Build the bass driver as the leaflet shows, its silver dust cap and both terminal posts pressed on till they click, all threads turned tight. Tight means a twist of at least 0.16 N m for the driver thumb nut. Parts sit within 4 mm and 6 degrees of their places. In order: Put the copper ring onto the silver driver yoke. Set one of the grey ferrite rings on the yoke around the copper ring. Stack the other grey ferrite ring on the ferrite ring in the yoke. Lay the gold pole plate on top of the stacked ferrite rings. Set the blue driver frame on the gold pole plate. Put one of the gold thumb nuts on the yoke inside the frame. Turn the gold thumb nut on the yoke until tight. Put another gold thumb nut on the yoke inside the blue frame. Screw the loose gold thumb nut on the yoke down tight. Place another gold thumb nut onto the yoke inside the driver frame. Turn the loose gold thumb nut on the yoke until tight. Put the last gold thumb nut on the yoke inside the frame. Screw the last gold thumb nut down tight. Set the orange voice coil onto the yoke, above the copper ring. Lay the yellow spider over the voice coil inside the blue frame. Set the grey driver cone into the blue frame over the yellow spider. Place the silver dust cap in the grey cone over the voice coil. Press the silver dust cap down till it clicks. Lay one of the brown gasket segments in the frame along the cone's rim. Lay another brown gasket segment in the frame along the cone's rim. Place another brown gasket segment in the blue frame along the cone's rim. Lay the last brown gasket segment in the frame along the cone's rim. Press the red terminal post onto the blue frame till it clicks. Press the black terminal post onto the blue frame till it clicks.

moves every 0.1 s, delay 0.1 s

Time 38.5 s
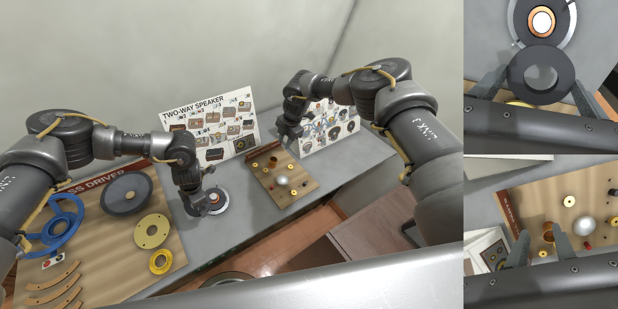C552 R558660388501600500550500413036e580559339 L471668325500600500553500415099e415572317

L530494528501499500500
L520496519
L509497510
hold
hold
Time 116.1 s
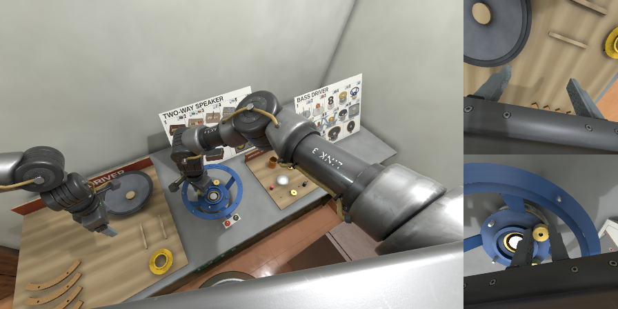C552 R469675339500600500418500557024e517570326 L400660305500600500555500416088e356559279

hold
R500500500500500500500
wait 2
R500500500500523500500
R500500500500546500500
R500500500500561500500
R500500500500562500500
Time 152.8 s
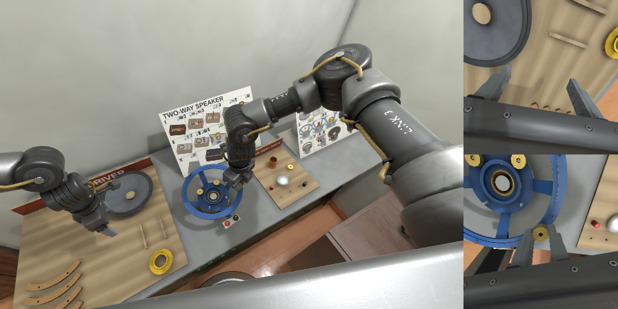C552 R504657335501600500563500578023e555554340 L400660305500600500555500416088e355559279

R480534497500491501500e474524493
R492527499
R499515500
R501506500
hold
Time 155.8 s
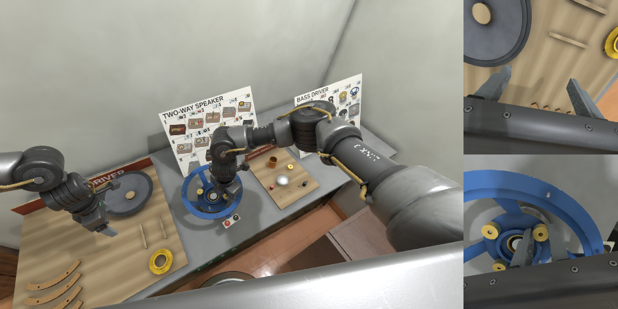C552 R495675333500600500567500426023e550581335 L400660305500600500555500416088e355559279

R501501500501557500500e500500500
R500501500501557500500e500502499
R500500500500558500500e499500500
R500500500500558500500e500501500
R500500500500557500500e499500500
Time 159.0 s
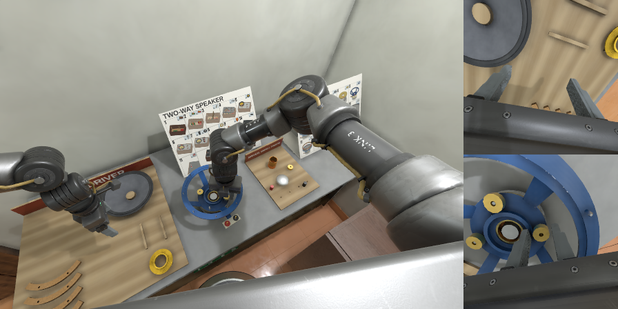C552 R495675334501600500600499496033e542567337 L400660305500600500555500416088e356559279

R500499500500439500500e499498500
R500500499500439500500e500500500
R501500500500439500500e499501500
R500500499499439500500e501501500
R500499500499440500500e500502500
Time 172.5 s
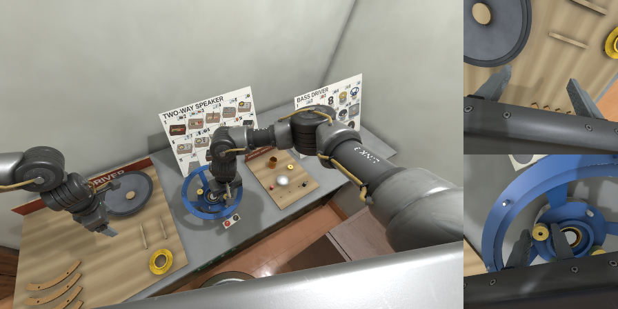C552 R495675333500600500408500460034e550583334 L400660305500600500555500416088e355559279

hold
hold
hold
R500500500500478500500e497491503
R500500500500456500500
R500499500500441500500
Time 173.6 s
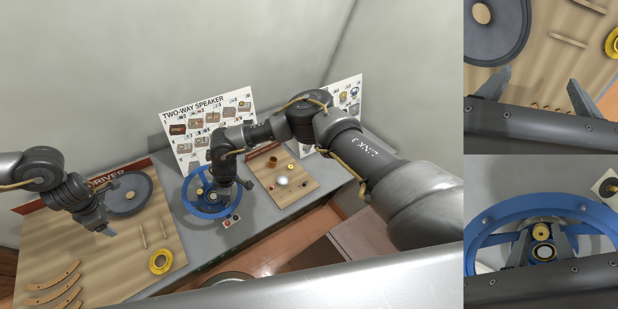C552 R495675333501600500498500400034e547575336 L400660305500600500555500416088e355559279

R500500500500440500500
R500500500499440500500
R500500500499441500500
R500499500500441500500e496491501
R501500500500440500500e498499500
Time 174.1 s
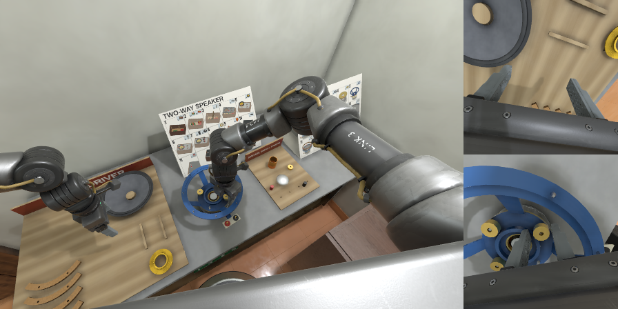C552 R495675334500600500583499444034e543568337 L400660305500600500555500416088e355559279

R501500499500441500500e500500500
R500499500500440500500e500500500
R500500500500441500500e500500500
R500500500500440500500e500499500
R500500500500441500500e501500500
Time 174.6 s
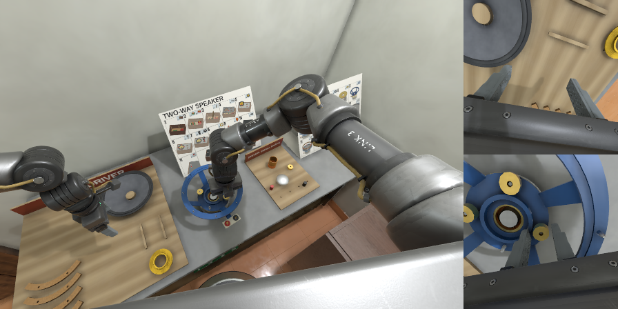C552 R495675333500600500592499539034e542567337 L400660305500600500555500416088e355559279

R500500500500440500500e500499500
R500500500499440500500e500500500
R501499500499440500500e499501500
R500499500500441500500e498500500
R500500500500440500500e500500500
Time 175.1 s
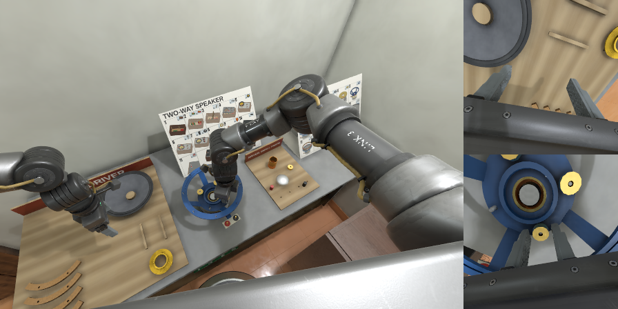C552 R495675333501600500518500598034e542567337 L400660305500600500555500416088e355559279

R500500500500440500500e499499500
R501500500500440500500e500501500
R501499500500439500500e501503500
R500500499499440500500
R500500500499444500466
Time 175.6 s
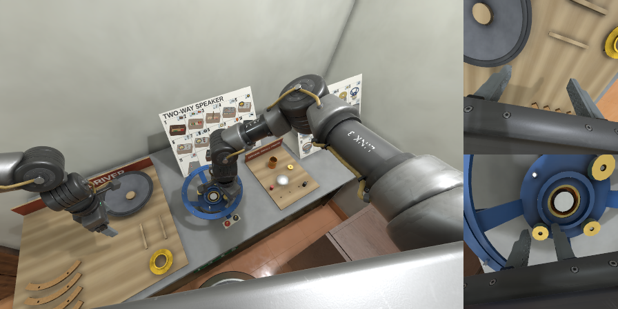C552 R495675333501600500427500569034e542567337 L400660305500600500555500416088e356559279

R500500500500459500500
R500500500500478500500
R500499500500492500500
R500499500
hold
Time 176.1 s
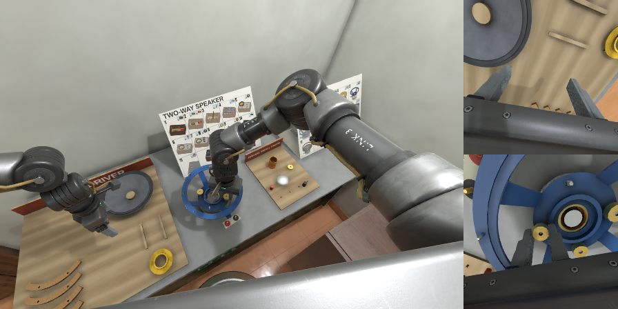C552 R495675333501600500404501527024e540564337 L400660305500600500555500416088e356559279

hold
hold
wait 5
R500499500500522500500
R500499500500544500500
R500499500500558500500
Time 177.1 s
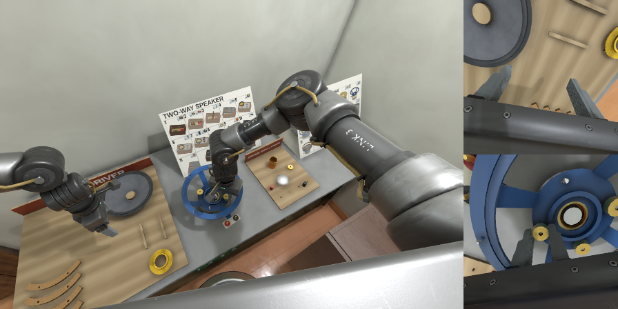C552 R495675333501600500410501543024e540564337 L400660305500600500555500416088e356559279

R500499500501559500500
R500499500501560500500
R500499500501561500500
R500499500501560501500
R500499500501561501500
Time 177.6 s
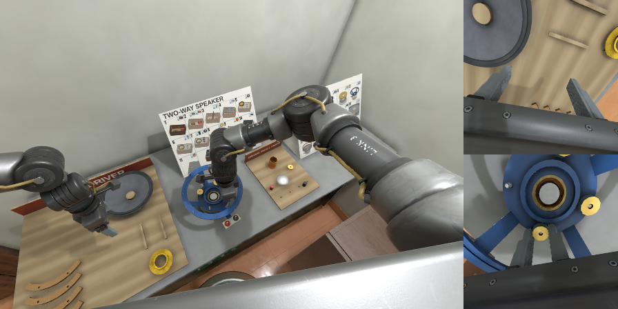C552 R495675333501600500486500599024e546573336 L400660305500600500555500416088e356559279

R500499500501560500500
R500499500500560500500
R500499500500560500500
R500499500501560500500e503505499
R500499500501560500500
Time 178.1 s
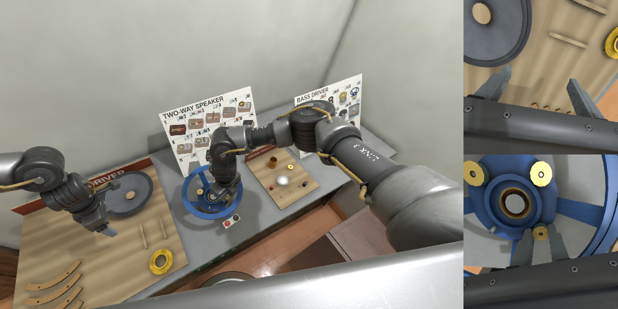C552 R495675333501600500575500566024e550581334 L400660305500600500555500416088e356559279

R500499500501560500500e499498501
R500499500500560500500
R500499500500560500500e499497501
R500499500501561500500e499498500
R500499500501560500500e498495501
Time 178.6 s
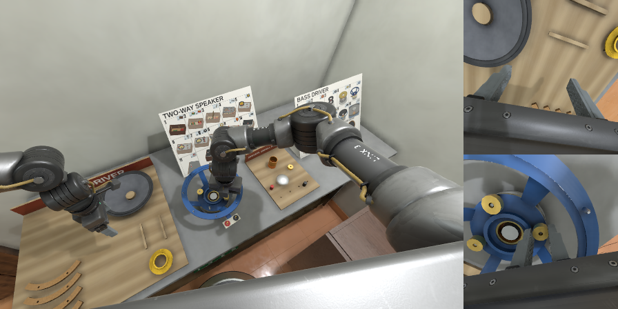C552 R495675333500600500596500472024e550582334 L400660305500600500555500416088e355559279

R500499500500559500500e500500500
R500499500500560500500e500498501
R500499500500560500500
R500499500500560500500e500499500
R500499500500561500500e499497501
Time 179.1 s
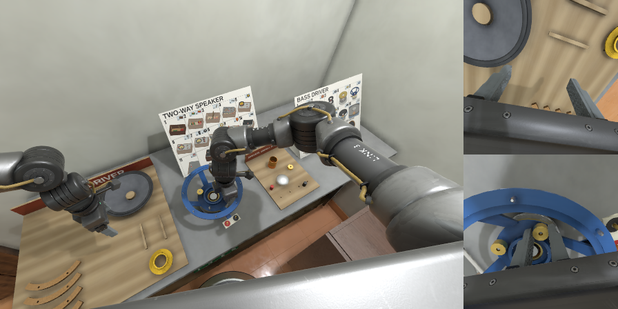C552 R495675333500600500529500404024e550581334 L400660305500600500555500416088e355559279

R500499500500560500500e499496501
R500499500501560500500e499500500
R500499500501560500500e500500500
R500499500501561500500
R500499500500557500510
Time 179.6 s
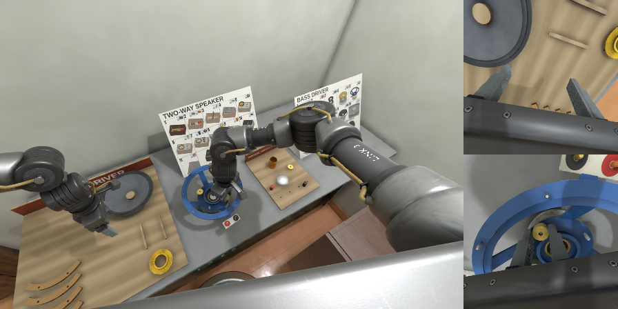C552 R495675333500600500435500424024e550581334 L400660305500600500555500416088e355559279

R500499500500541500500
R500499500500522500500
hold
R501500500500502500500
hold
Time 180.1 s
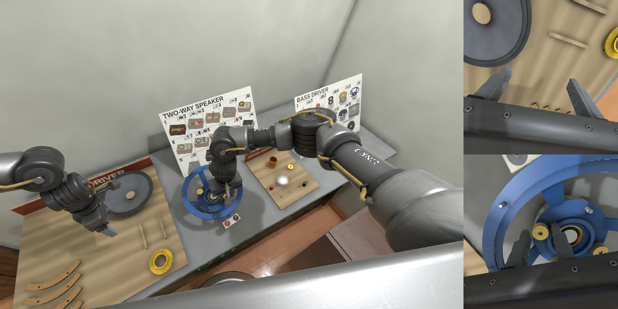C552 R495675333500600500407500464034e551585333 L400660305500600500555500416088e355559279

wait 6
R500500500
hold
hold
R500500499500478500500
R500500499500456500500e495488504
R500500500500442500500
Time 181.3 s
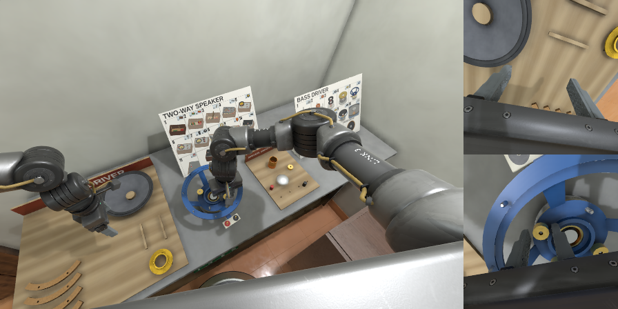C552 R495675333500600500410500457034e551584333 L400660305500600500555500416088e355559279

R500500500500441500500
R500500500500440500500e494484504
R500499500500439500500
R500499500500440500500
R500500500499441500500e492483503
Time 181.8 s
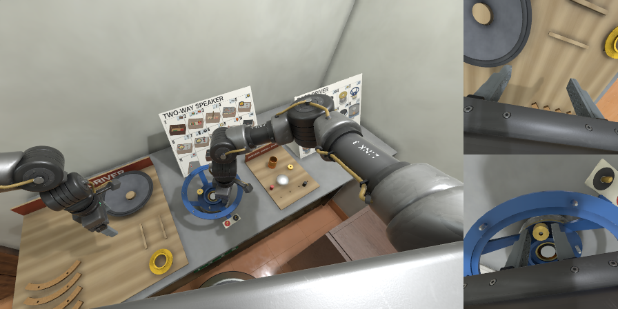C552 R495675333501600500486500401034e548577335 L400660305500600500555500416088e355559279

R500500500499440500500
R500499500500440500500
R500499500500441500500
R500500500500440500500
R500500500500441500500e493492500
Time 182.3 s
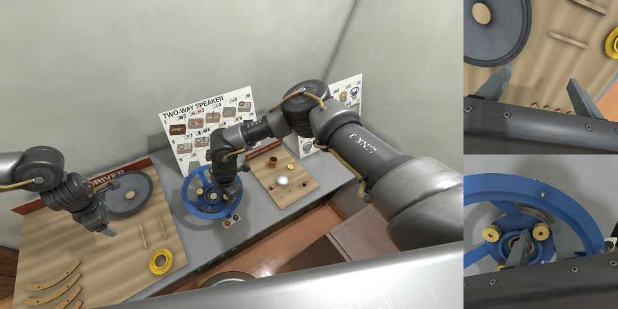C552 R495675333501600500576500435034e544569337 L400660305500600500555500416088e356559279

R500500500500440500500e498496500
R501500500500440500500e500500500
R501500500499440500500e501501500
R501499500499440500500e501502500
R500499500500440500500e500499500
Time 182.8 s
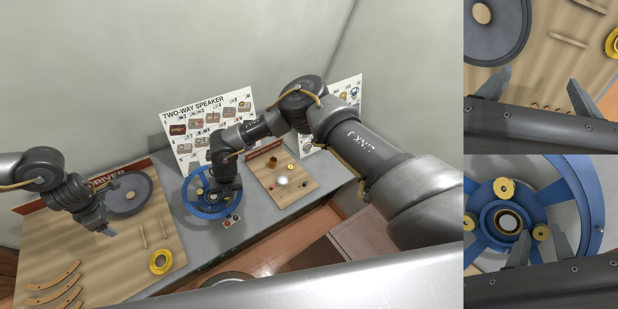C552 R495675333501600500596499528034e542567337 L400660305500600500555500416088e356559279

R500500500500440500500e500501500
R500500500500440500500e499499500
R500500500500440500500e499501500
R500499500500440500500e500500500
R500500499499440500500e500499500
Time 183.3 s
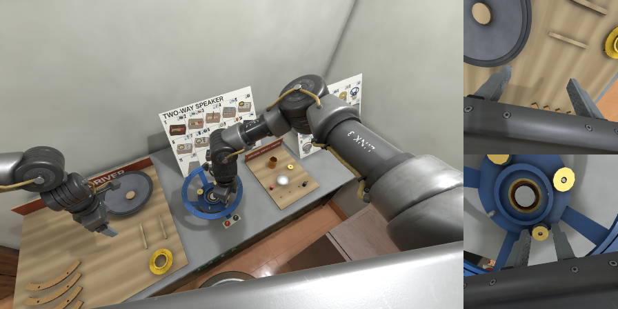C552 R495675334501600500529499596034e542567337 L400660305500600500555500416088e356559279

R500500500499440500500e500501500
R500500500500440500500e498499500
R500500500500440500500e500499500
R501499500500440500500
R500500500499443500466
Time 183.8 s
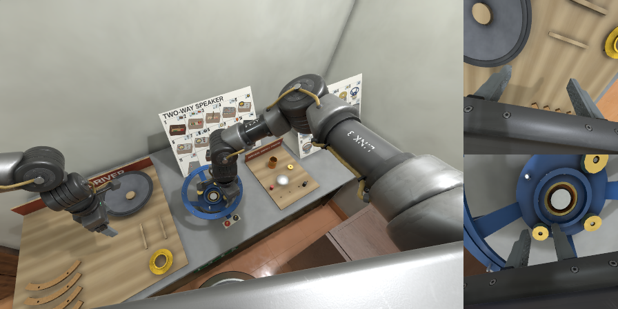C552 R495675333501600500436500577034e542567337 L400660305500600500555500416088e355559279

R500500500499459500500
R500500500500477500500
hold
hold
hold
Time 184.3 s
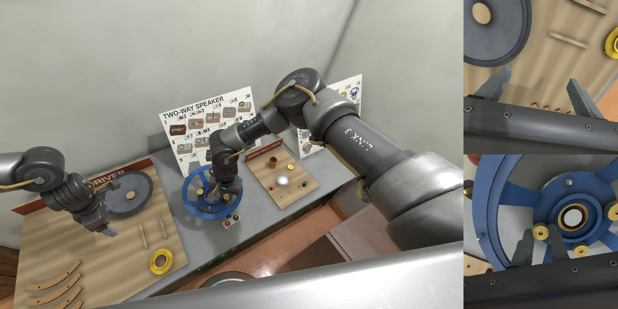C552 R495675333501600500404501528024e539563337 L400661305500600500555500416088e356559279

hold
hold
R500500500500522500500
R500500500500544500500
R500500500500558500500
R500500500500560500500
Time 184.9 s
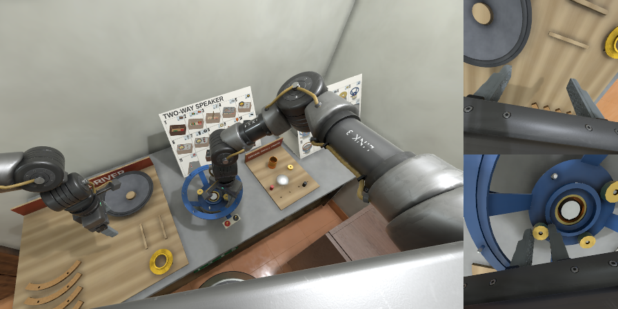C552 R495675333501600500420501560024e541565337 L400661305500600500555500416088e356559279

R500500500501560500500
R500500500501560500500
R500500500501559500500
R500500500501560501500
R500500500501560501500
